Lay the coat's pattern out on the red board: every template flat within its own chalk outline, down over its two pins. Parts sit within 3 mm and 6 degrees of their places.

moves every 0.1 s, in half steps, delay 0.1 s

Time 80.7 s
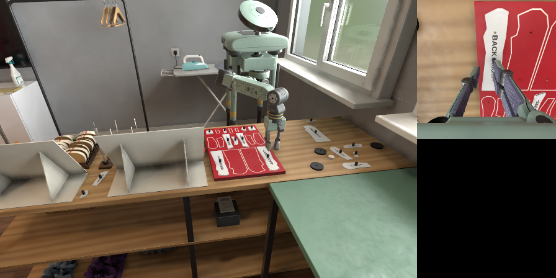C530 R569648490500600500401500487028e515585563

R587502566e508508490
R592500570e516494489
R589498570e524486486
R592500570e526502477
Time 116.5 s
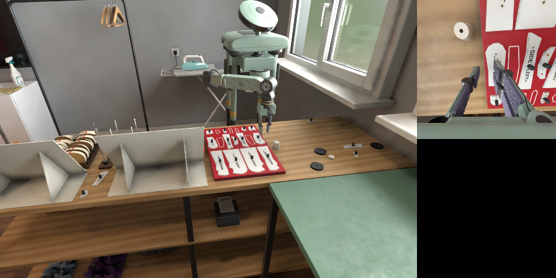C530 R568648530499600500400499495028e494592586

R608500460502538499500
R612500462500544500500e581480413
R613500463500550500500
R614500465500552500500
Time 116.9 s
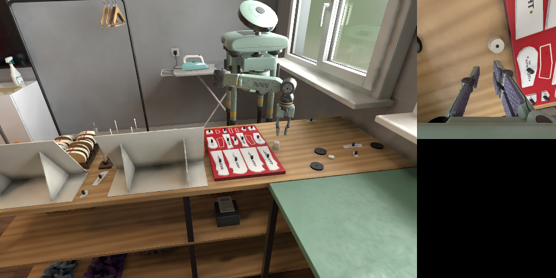C530 R591648522499600502403499523028e510587567

R614500468500552500500e591508425
R614500472501552502500e594520428
R614502475501552502500e597510440
R613500478501552502500
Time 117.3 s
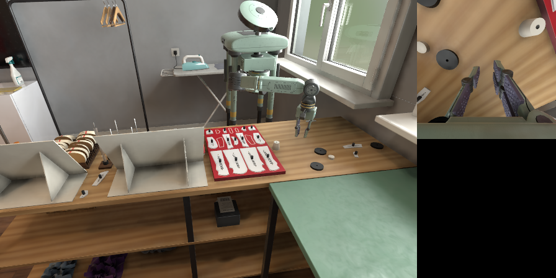C530 R614648516499600504418497557028e530587552

R617500480500552500500
R614500482500552500500
R616500485501552502500
R617500487499552503500
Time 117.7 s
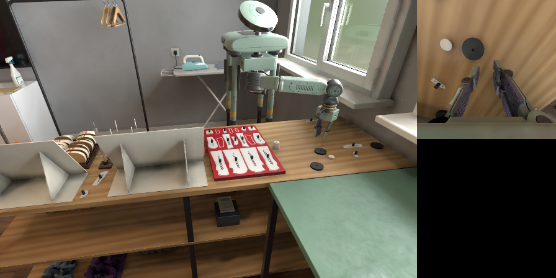C530 R638648513499600506445495583028e552586543

R619500489499548503500
R619500493499544503500
R614504497500536500500
R605512501500530500500
